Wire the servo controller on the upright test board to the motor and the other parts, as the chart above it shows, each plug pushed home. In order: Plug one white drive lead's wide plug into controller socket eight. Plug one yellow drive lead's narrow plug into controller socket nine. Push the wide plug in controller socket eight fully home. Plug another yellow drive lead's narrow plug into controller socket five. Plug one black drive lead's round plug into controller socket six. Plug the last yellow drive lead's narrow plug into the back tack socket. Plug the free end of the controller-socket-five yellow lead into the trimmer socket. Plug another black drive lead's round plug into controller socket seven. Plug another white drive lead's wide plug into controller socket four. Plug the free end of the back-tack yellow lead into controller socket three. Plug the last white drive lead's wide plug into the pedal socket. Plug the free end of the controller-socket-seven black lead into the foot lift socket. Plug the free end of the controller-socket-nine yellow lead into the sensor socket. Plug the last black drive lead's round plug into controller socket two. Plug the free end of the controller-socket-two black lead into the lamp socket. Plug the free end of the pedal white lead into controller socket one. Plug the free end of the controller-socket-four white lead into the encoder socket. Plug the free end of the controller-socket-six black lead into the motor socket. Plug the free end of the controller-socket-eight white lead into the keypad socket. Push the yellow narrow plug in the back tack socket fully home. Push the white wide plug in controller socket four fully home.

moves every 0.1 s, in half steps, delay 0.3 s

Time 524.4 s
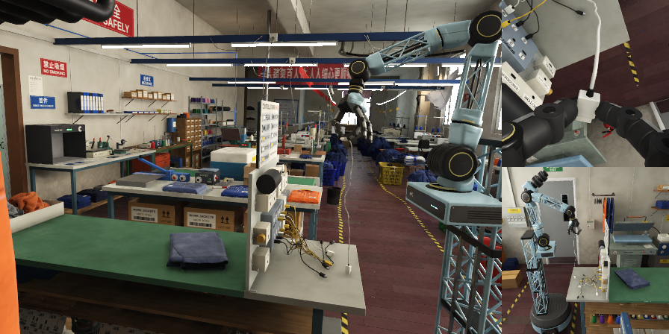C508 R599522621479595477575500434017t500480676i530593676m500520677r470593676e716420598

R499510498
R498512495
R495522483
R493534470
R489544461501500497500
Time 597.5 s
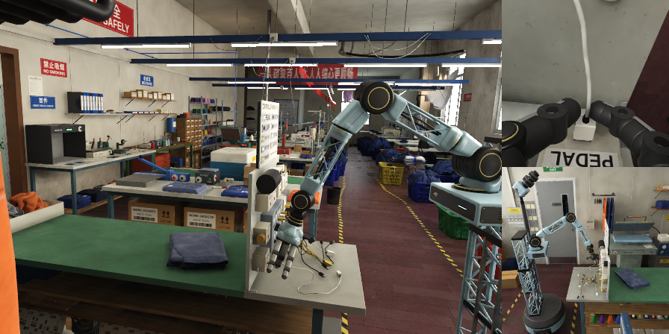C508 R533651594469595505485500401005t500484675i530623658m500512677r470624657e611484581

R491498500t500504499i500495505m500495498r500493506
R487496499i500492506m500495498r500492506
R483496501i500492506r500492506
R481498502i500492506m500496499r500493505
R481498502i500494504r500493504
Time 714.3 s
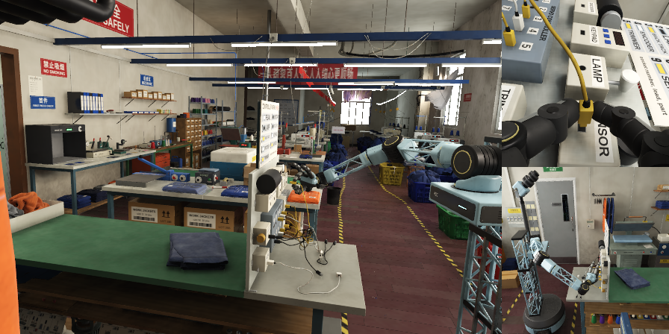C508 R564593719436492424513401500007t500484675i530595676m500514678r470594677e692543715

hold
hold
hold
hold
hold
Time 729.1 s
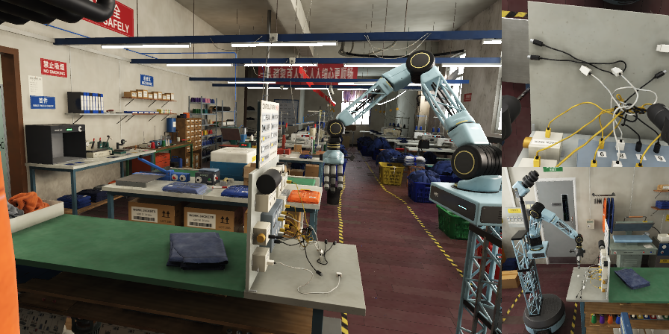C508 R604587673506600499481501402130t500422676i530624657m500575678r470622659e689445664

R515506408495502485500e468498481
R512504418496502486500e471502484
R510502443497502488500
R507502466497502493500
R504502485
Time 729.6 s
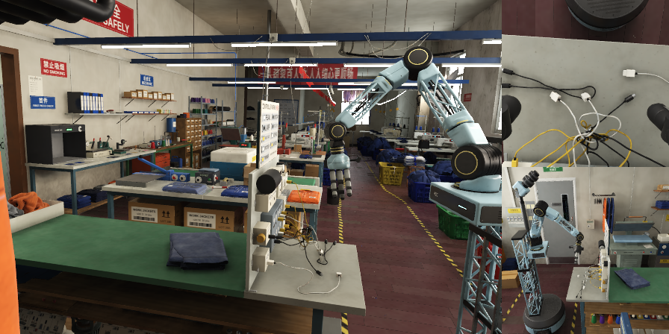C508 R608588650518598496478501402130t500422676i530624657m500575678r470622659e683443658

hold
hold
hold
R501504513501508502500t500504500m500498500r500503497
R506510528502518504500t500508500m500495500
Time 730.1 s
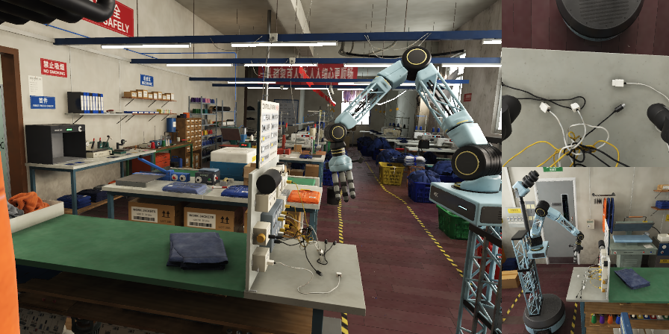C508 R610589644522597495477500403130t500422676i530624657m500575678r470622659e680444657

R514518551504530505500t500511500m500491500
R517526569505542507500t500510500m500490500r500503497
R520530581507550506500t500507500m500489500
R522532586508554508500t500505500m500489500
R521532589510556507500t500505500m500489500
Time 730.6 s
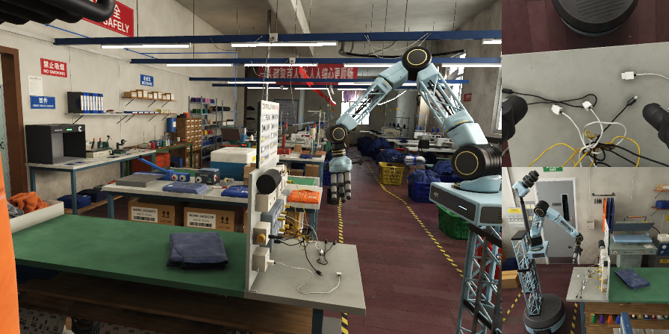C508 R611592652519598494461501408115t500430676i530624657m500569678r470621660e681444658

R523532588511556504500t500507500m500489500e507508516
R523534588512556503500t500508500m500489500e504510518
R521534589512556503500t500509500m500488500e497512514
R521534587512554503500t500509500m500488500
R521532587512554501500t500508500m500488500
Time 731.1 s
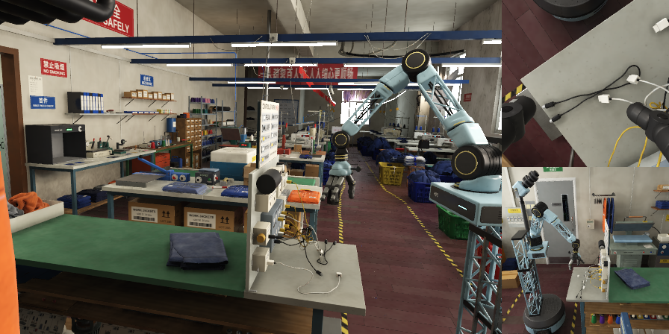C508 R617602677510599494417505444087t500440676i530624657m500550678r470621661e685446663

R521532587513554499500t500508500m500489500
R521534587512554497500t500510500m500489500
R513540579512550497500t500511500m500488500
R506546569510542498500t500512500m500489500
R493558549507528497500t500512500m500495500
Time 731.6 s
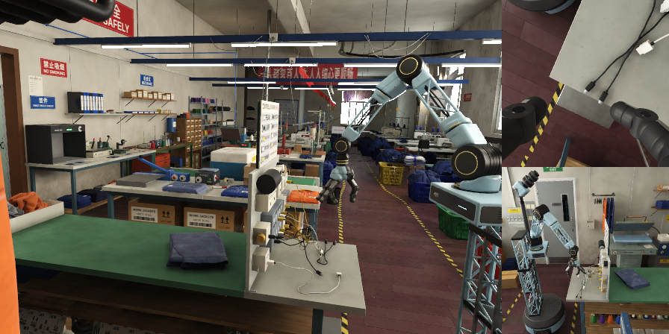C508 R623611701508600499401508493058t500452676i530624657m500533678r470621661e681451668

R480570533505516498500t500512500m500496500e453556532
R467582519t500512500
R461586511t500502499m500498499
R459588507t500505498i500497502m500489496r500502498
R459588505t500502500i500500499m500499500r500504496
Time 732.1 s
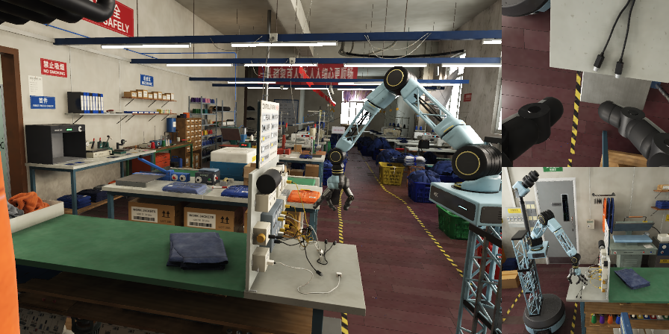C508 R620628714511599502402510518031t500469676i530624657m500522678r470621661e670465676

R461588506501500502500t500504500i500501499m500502501
R464584507t500503501
R472574506t500504501
R481564502t500504499i500498502m500493498r500503497
R491552500t500501500i500500501m500501500r500505496
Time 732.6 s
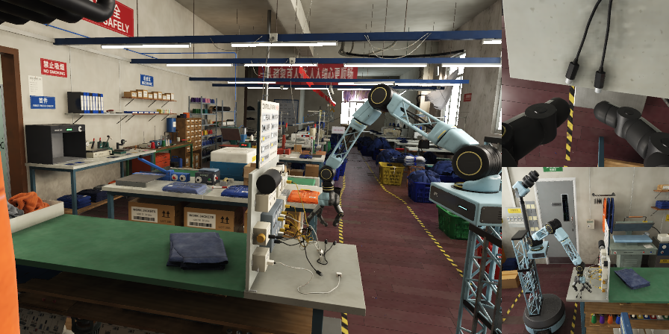C508 R610651716511599501402510518024t500473675i530625657m500520678r470620661e656485683

R497542499t500501500r500503497
R497528499
R498518496r500505496e495514504
R499508498i500501499r500505496e500506504
Re500500500
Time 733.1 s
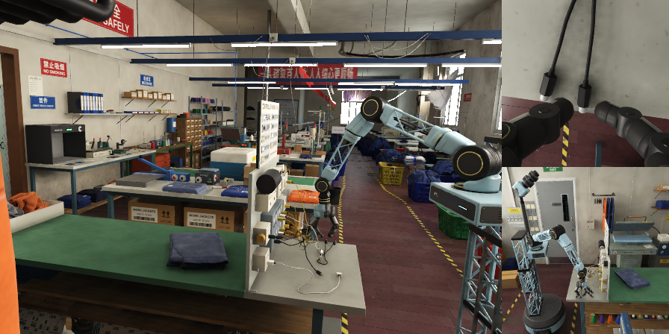C508 R607664717510599502402510518021t500476676i530624657m500520678r470620661e651494685

Ri500502498r500503497
hold
hold
R500502496
R499504492502498499500
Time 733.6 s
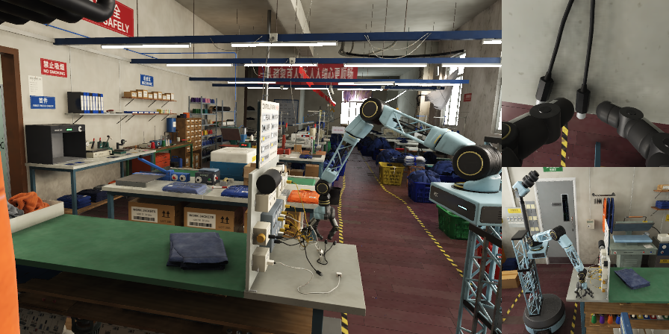C508 R607665717510599502402509518022t500476676i530623659m500521678r470624658e650496685

R499508492
R498510496
R501510502i500503497
R501510502
R502512499
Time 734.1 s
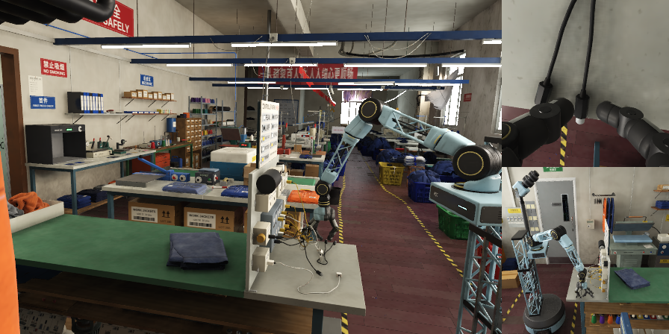C508 R607667715510599503402510517022t500476676i530623659m500521678r470624657e649496684

R502512499
R504508500
R506502499
R507500497
R507500497
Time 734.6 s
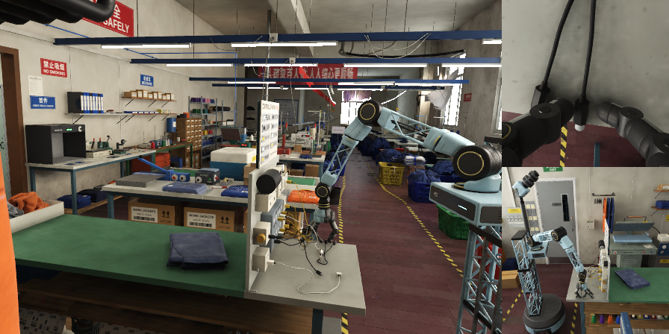C508 R607670716510599503402510517022t500476676i530622659m500521678r470624657e648499685

R504498498
R498498501
hold
R497502499
R500504500
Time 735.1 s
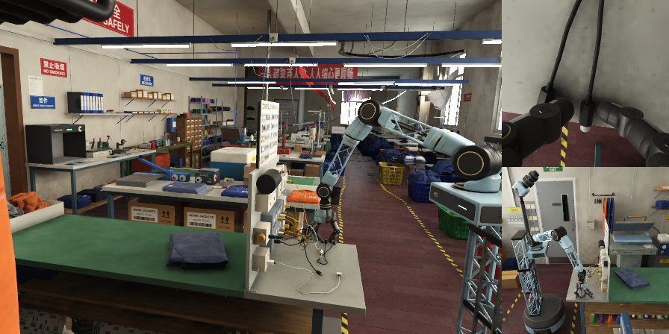C508 R608669715510599503402510517022t500476676i530622659m500521678r470624657e648498684

R500506500
R500506500
R500500500m500501501
R502498499
Rm500502502
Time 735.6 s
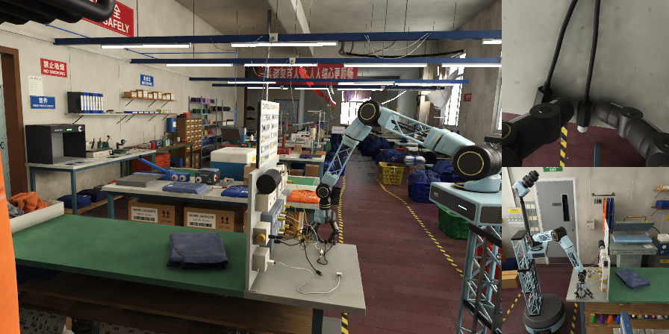C508 R608670715510599503402509517021t500476676i530622659m500520677r470624657e648499685

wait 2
R500502500
hold
R502508499
R502512499t500502500i500502498m500498500
Rt500505500m500495500
hold
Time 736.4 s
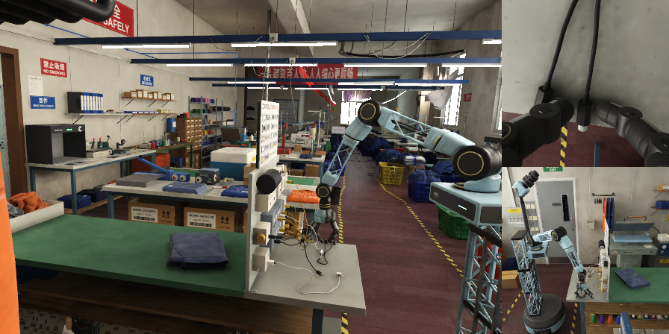C508 R608670715510599503402509517021t500476676i530622659m500520678r470624657e648499684

R504510500t500505500
Rt500505500m500498501
Rt500503499m500498500r500499501
Rt500506497i500499500m500491497r500494505
Rt500510495i500496504m500484494r500493506
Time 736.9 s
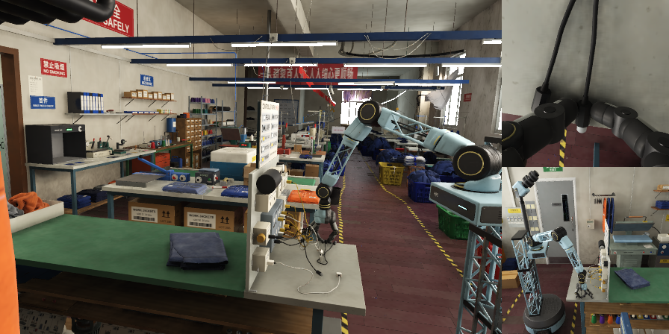C508 R608670715510599503402509517011t500481676i530621660m500515677r470624657e648499685

Rt500511495i500493505m500484494r500492506
Ri500493505r500492506
R504504498i500492506r500492506
R504496498i500492505r500492505
R502484499r500492505
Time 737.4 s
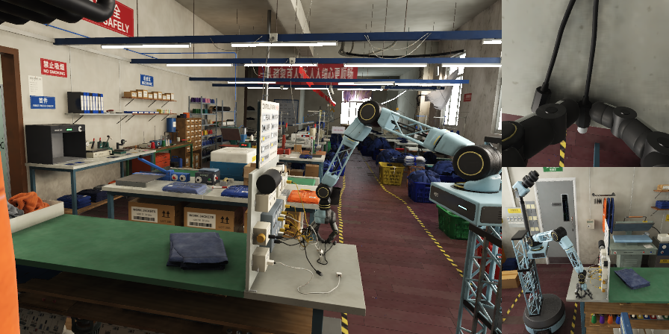C508 R608670715510599503402509517009t500483675i530613666m500514676r470615664e648499685

R500472500i500497502m500484494r500492505
R500464500i500494503r500492505
R500460500m500484493r500492504
R500458500i500496502r500494503
R502474499i500496502r500495502
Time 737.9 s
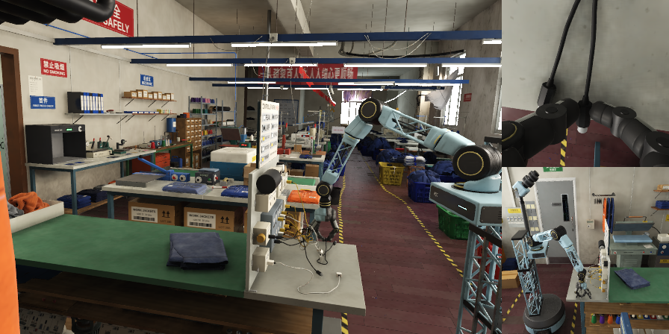C508 R608665715510599503402509517008t500483675i530605672m500514677r470603672e649495684

hold
hold
Ri500497501r500498501
hold
R503496497501498502500
